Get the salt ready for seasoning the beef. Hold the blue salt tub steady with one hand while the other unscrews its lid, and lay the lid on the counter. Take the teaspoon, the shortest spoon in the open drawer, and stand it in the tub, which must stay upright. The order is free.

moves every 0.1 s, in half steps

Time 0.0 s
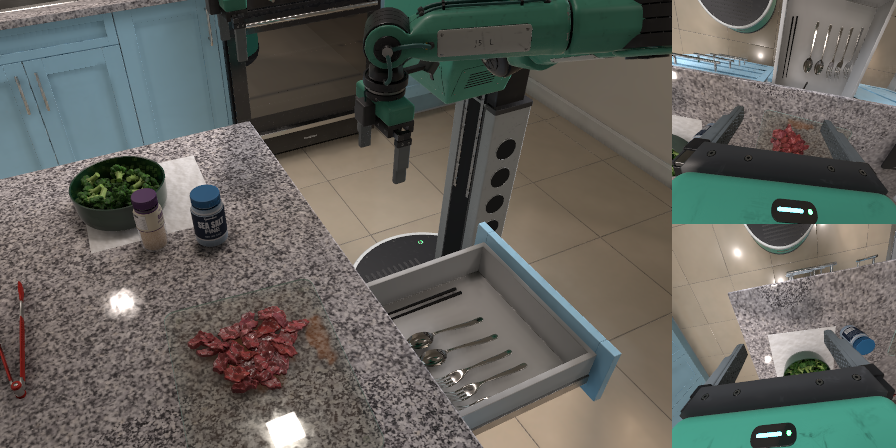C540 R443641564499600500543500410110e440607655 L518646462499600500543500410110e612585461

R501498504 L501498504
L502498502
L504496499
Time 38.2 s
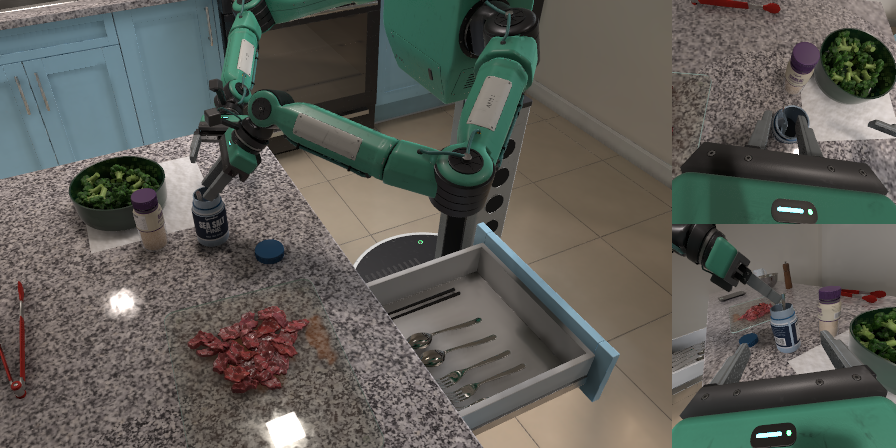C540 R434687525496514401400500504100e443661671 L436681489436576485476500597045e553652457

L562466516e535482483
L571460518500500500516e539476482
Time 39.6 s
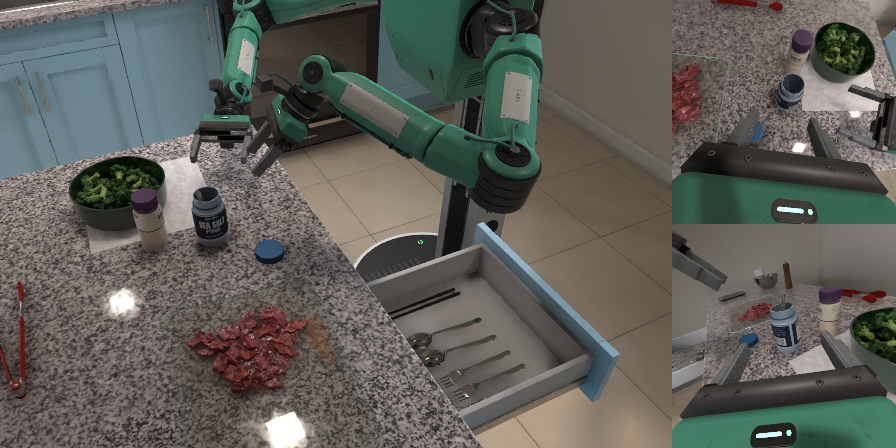C540 R434687525496514401400500504100e443662671 L458668494436575485476500597070e568645451

hold
hold
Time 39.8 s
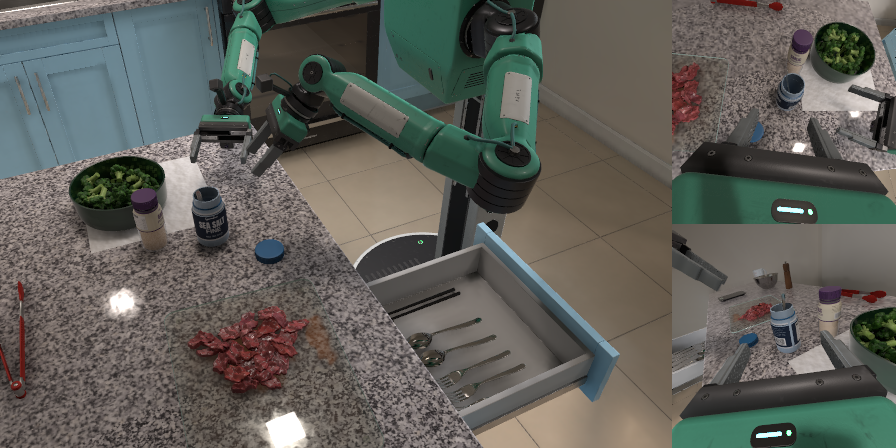C540 R434687525496514401400500504100e443662671 L458668494436575485476500597070e568645451

hold
hold
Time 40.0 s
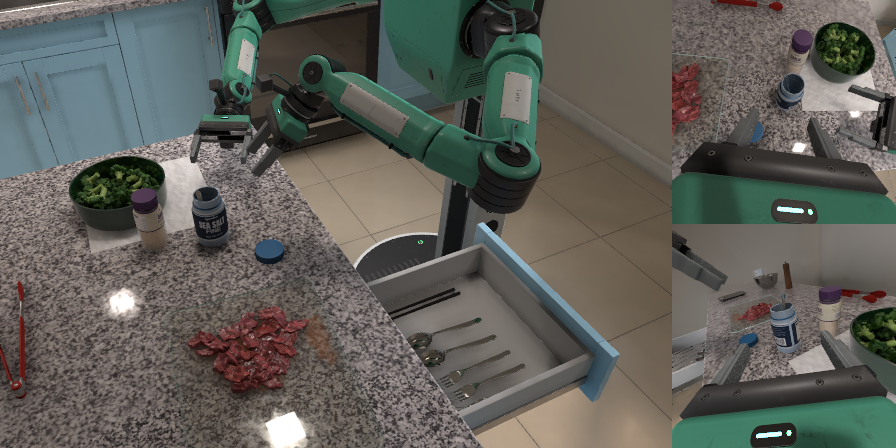C540 R434687525496514401400500504100e443662671 L458668494436575485476500597070e568645451

done
